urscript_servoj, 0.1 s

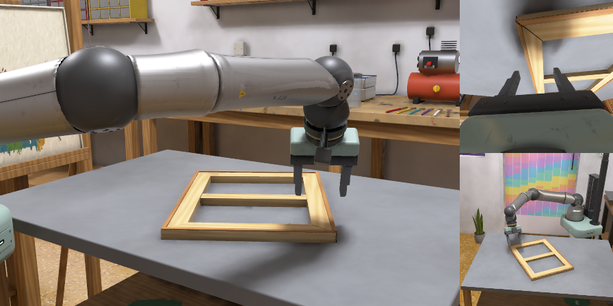R joints 16 78 81 64 -56 68 -48, 681 270 74, -1 44 -90, -100 -1 1, 68. Torso joints 504. Camera 630 -633 340, -12 97 -22, 99 12 -2
servoj([0.2777, 1.3667, 1.4062, 1.1175, -0.9734, 1.1948, -0.8388])
rq_move(96)
set_torso([0.504])

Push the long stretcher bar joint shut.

servoj([0.2691, 1.3726, 1.4041, 1.0928, -0.9730, 1.2083, -0.8729])
